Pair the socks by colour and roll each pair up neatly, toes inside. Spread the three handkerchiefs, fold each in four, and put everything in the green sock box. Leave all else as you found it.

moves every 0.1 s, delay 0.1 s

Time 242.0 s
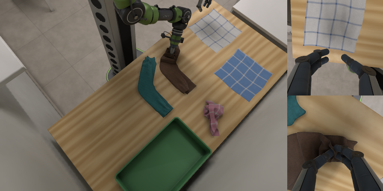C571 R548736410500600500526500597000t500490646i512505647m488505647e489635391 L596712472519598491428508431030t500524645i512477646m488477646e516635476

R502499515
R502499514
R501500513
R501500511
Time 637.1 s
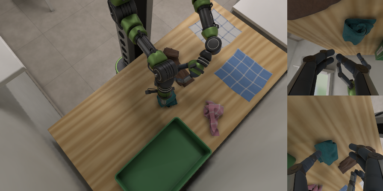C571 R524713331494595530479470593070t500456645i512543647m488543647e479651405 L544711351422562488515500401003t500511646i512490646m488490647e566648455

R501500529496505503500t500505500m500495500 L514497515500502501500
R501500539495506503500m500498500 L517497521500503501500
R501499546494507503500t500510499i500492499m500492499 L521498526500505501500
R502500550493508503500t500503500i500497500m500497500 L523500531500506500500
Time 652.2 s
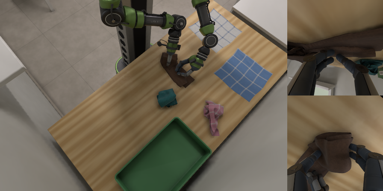C571 R542738396499600497517504598069t500456646i512542646m488541647e468650401 L557737372432572487520501402004t500511646i512490647m488490647e566650465

Rt500505500i500495500m500495500
Rt500505500i500495500m500495500
Rt500505500i500495500m500495500
Rt500505500i500495500m500495500
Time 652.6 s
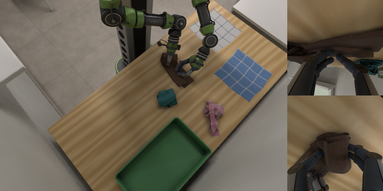C571 R542738396499600496517504598059t500460646i512536646m488536647e468650401 L557737372432572487520501402004t500511646i512490647m488490647e566650465

Rt500505500i500495500m500495500
Rt500505500i500495500m500495500
Rt500505500i500495500m500495500 Li500499500
Rt500505500i500495500m500495500
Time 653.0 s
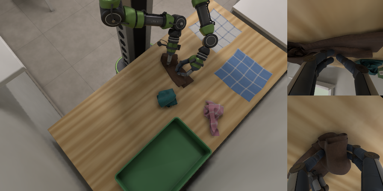C571 R542738396499600496517504598049t500465646i512531647m488531647e468650401 L557737372432572487520501402004t500511646i512490647m488490647e566650465

Rt500505500i500495500m500495500
Rt500506500i500495500m500495500
R500499501t500506500i500495500m500495500
Rt500506500i500495500m500494500
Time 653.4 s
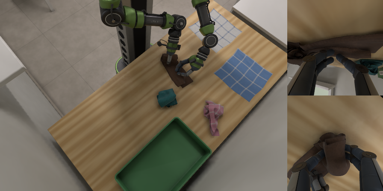C571 R542738396499600496517504598039t500470646i512525647m488525647e468650401 L556737372431572487520501402004t500511646i512489647m488490647e566650465

Rt500506500i500495500m500494500
Rt500506500i500495500m500494500 Li500501500
R499500500t500506500i500495500m500494500
Rt500507499i500495500m500494499
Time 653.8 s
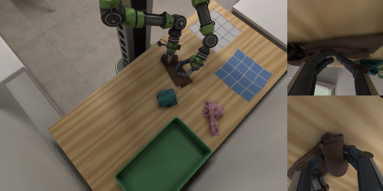C571 R543738396499600496517504598027t500475646i512520647m488519647e468650401 L556737372431572487520501402004t500511646i512489647m488490647e566650465

Rt500507499i500495500m500494499 Li500501499
Rt500507499i500495500m500494500
Rt500506500i500494500m500495500
Rt500503500i500494500m500494500
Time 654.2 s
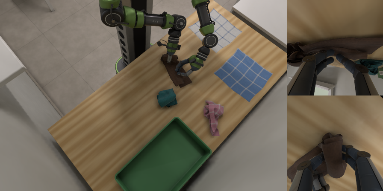C571 R542738396499600496517504598018t500480646i512515647m488514647e468650401 L556737372432572487520501402004t500511646i512490646m488490647e566650465

Rt500501499i500494499m500493499 Li500501500
Ri500493499m500493499
Ri500493499m500493499
Ri500493499m500493499
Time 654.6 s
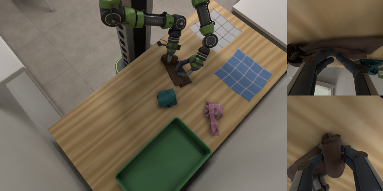C571 R542738396499600496517504598015t500478646i512511647m488510648e468650401 L556737372431572487520501402004t500511646i512490646m488490647e566650465

Rt500502499i500493499m500493499
Ri500493499m500492499
Rt500502500i500492499
Rt500502499i500494498m500496498
Rt500513496i500490495m500489495
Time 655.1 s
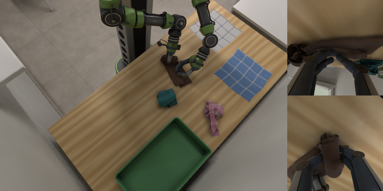C571 R542738396499600497517504598013t500476646i512507648m488506648e468650401 L557737372431572487520501402004t500511646i512490646m488490647e566650465

Rt500523491i500484491m500482491
Rt500529487i500479489m500478488
R500499501i500480489
hold
Li500500501
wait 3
L500501501
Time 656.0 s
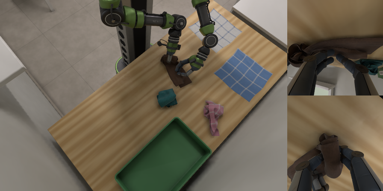C571 R543738396499600497517504598009t500478645i512504647m488504647e468650401 L557737372432572487520501402004t500511646i512490647m488490647e566650465

hold
L499502501i500500499
hold
L499501500
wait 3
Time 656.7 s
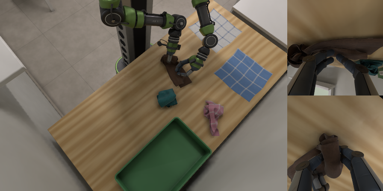C571 R543738396499600497517504598009t500478645i512504647m488504647e468650401 L556737372431572487520501402004t500511646i512490646m488490647e566650464

R499500501
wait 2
R499499500500499499500t500522492i500487493m500486492 Li500501501
R499498500t500513497i500500498m500500497
R499498500501497499500t500505500i500510500m500511499
R499498501501495499500i500511500m500511500
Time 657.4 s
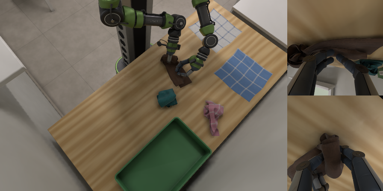C571 R542738396500600497516503599011t500479645i512508647m488508647e467650401 L557737372431572487520501402004t500511646i512490647m488490647e566650464

R498498502501493500500t500503500i500508499m500509499 Li500501500
R498498503501492500500t500503500i500505499m500506499
R497498504502491500500t500503500
R497498504502491500500i500502500
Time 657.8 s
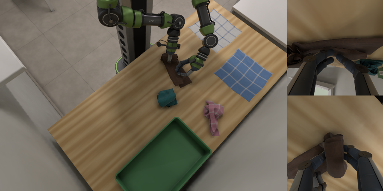C571 R542737397500600498509502600020t500482646i512519646m488519646e465650401 L557737372431572487520501402004t500511646i512490647m488490647e566650464

R496499505502491500500t500504498i500497499m500496499 Li500501499
R497499505502491500500t500507497i500493499m500493499
R496499504501491500500t500510496i500491498m500491498
R497499504501491500500t500507497 Li500501500
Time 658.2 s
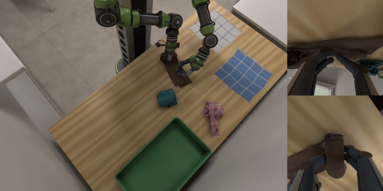C571 R541737398500600500498500600013t500486644i512516646m488516645e463649400 L557737372431572487520501402004t500511646i512490646m488490647e566650464

R497499504501491499500t500504498m500496499
R498499505501491500500t500502500i500497500m500498500
R497499505501491500500t500500501i500498500m500500501 Li500502500
R497499505501491500500t500500501i500499500
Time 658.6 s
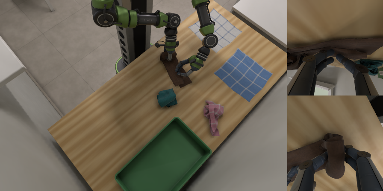C571 R540736400500600502486498599011t500486644i512515646m488514646e460649399 L557737372431572487520501402004t500511646i512490647m488490647e566650464

R497500505502491500500
R497500505502492500500t500501500
R498500504501493500500t500501500
R498499504501495500500
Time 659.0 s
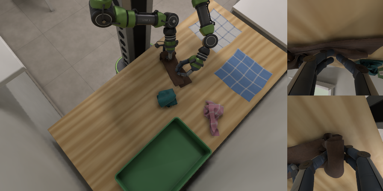C571 R539737401499600503477497597013t500485645i512515646m488515646e458648398 L557737372431572487520501402004t500511646i512490647m488490647e566650464

Rt500501500m500501500
Ri500499500
R499500501
Ri500500501
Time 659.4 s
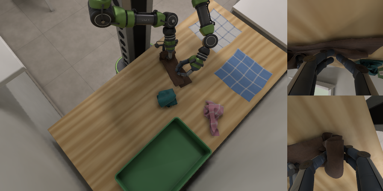C571 R539736402499600504474496596013t500485646i512515646m488515646e457648398 L557737372431572487520501402003t500511646i512490647m488490647e566650464

hold
Rm500499500 Li500501500
Ri500499499
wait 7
Li500500499
hold
hold
hold
hold
Li500501501
hold
hold
hold
Rt500503499i500498500m500498500 L501496502
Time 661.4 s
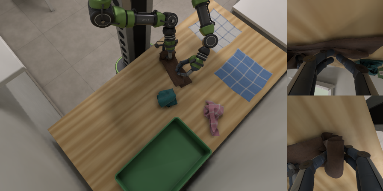C571 R539736402499600504474496596013t500485646i512515646m488515646e457648398 L557737372431572487520501402004t500511646i512490647m488490647e566650464

Rt500510496i500492498m500492498 L502492504499500499500
Rt500518491i500486494m500486494 L505485507
Rt500523488i500481492m500482492 L507481509498500500500
L511479512498499501500i500499500
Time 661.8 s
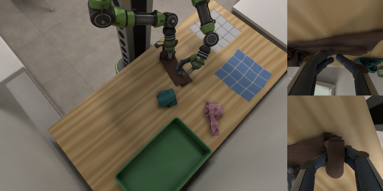C571 R539736402499600504474496596004t500490643i512511645m488511645e457648398 L558733374432572486520500402003t500511646i512491647m488490647e565650468

L514481515498498503500
L518483517499497504500
L521486518499496504500
R501498500502499501500 L521488519499495504500
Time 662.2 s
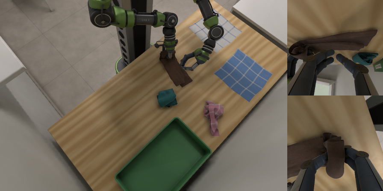C571 R539736402499600504474496596004t500490643i512511645m488511645e457648398 L563728378430570483522499402004t500511646i512490647m488490647e563651473

R501495500505498501500 L521490520499494504500
R502493500510496503500 L518490522499494504500
R500492500513495504500 L516491524499494504500
R495494498515495507500 L510492526499494504500
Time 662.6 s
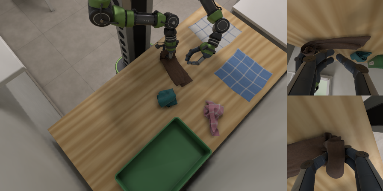C571 R539735402496599513471486595004t500490643i512511645m488511645e456648400 L571724386428566477530499405004t500511646i512490647m488490647e560651479

R490496498515496509500 L505494526499495504500
R490498498516497510500 L501495522499495504500
R493497499517497509500 L500496517499496503500
R499496498518496508500 L499498511
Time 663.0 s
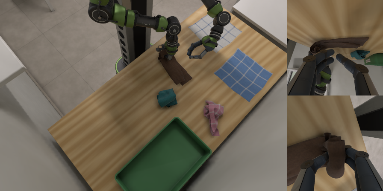C571 R537734401486595529469468590004t500491643i512511646m488511645e457648404 L572722393427562472535499406004t500511646i512490647m488490647e557651484

R504493497518496507500
R509491495518495506500
R512490493519494505500
R512490492519493504500
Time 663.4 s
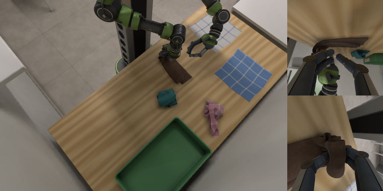C571 R538731401477585548468447579004t500491643i512512646m488512646e464649407 L572722395427562471537499407004t500511646i512490647m488490647e555651486

R510491492518493505500
R505493494517493507500
R502495496516494509500m500483492
R500497496516494510500
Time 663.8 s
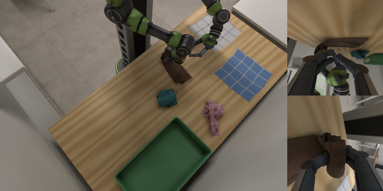C571 R541728398467571562467429563003t500491643i512512646m488512646e475651405 L572722395427562471536499407004t500511646i512490647m488490647e555651485

R501498495516494511500
R504500490516494510500
R508501486515493509500
R510504483513494508500
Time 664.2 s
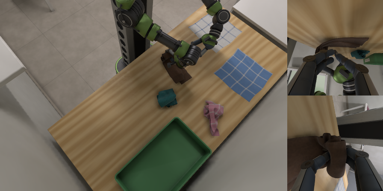C571 R542728395454551573473414543003t500492642i512512646m488512646e492650398 L572722395427562471536499407004t500511646i512490647m488490647e555651485

R510506483512494507500
R508507485510495507500
R505505488508496506500
hold
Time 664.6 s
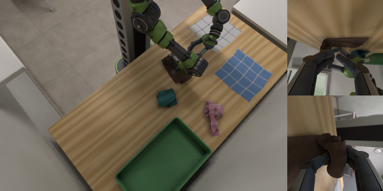C571 R545729390445536575479407530003t500492642i512512646m488512646e508645388 L572722394427562471536499407004t500511646i512490647m488490647e555650486

R499500497
hold
hold
hold
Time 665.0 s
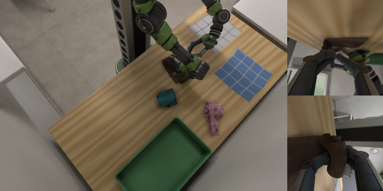C571 R545729389444535575480406528003t500492642i512512646m488512646e510644387 L572722395427562471536499407004t500511646i512490647m488490647e555650486

hold
R500500501 L498499500
R500500503501501500500 L495497501500499501500
R499500504 L491495502500497501500
R497500506 L488493503500496501500
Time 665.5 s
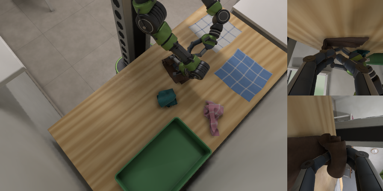C571 R545730389444535576480406528003t500492642i512512646m488512646e510644387 L572722395427561471537499407004t500511646i512490647m488490647e554650486

R496501506500501500500 L486494503500495501500
R495502507 L484496504500495501500
R495503506499502499500 L483498504500495501500
R495503506 L483500505499495501500
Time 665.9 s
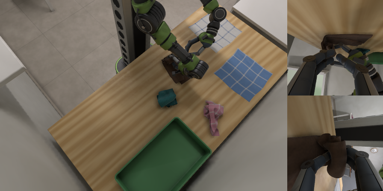C571 R544730391445534576480406528003t500492642i512512646m488512646e508645388 L567720396428560467542500409004t500511646i512490647m488490647e550649492

R496504505497502498500 L483501504499494502500
R497504504496501497500 L482502504499494502500
R498505502494501495500 L483502502
R499506501494501495500 L485502502
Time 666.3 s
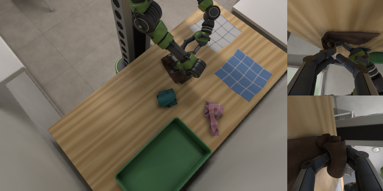C571 R543732393447537576479407531003t500492642i512512646m488512646e505646390 L562720396429559462547500412004t500511646i512490647m488490647e548649496

R500505499494500496500 L489502501
R501504498495500497500 L492502501
L495501500
R500501500498500498500
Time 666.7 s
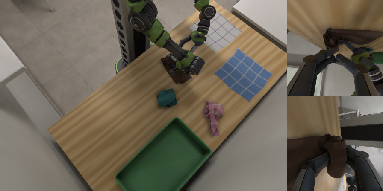C571 R543734392450546573474411538003t500492642i512512646m488512646e501648392 L558721397429558461549500413004t500511646i512490647m488490647e548648499

R499500500499500499500
hold
hold
hold
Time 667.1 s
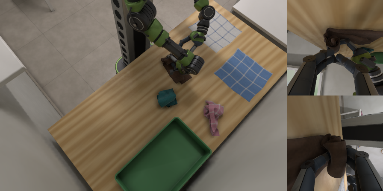C571 R543734392450547573473412539003t500492642i512512646m488512646e500648393 L557721397429558461549500413004t500511646i512490647m488490647e548648499

hold
hold
R499500501
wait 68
R500497500501500501500t500515492i500485493m500485493 L499500501
R499494500502500502500t500498500i500501499m500501499 L499501501500500499500
R499493500503500502500t500472504i500524501m500524501
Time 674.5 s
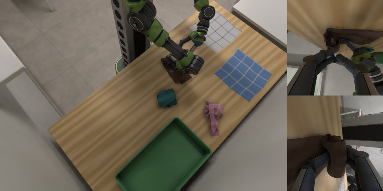C571 R543734392450546573474411538003t500492642i512512646m488512646e501648393 L557721397429558461549500413004t500511646i512490647m488490647e548648499

R498494501504500502500t500465504i500533501m500534501
R499496501504500502500t500464502i500532500m500532501 L499501500
R499497501504500503500i500518499m500518499
R499498501503500503500t500481498m500507499 L499501500
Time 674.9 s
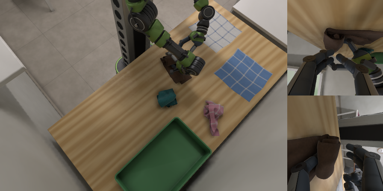C571 R543731393449542575476409534064t500463646i512544647m488544647e502647391 L557721397430559461549500413004t500511646i512490647m488490647e548648499

R499498500503500502500t500481498 L500501500
R499498500503500502500t500480498 L500501500
R499499500503500502500t500480498 L500502500
R500499500503500503500t500480498 L499502499
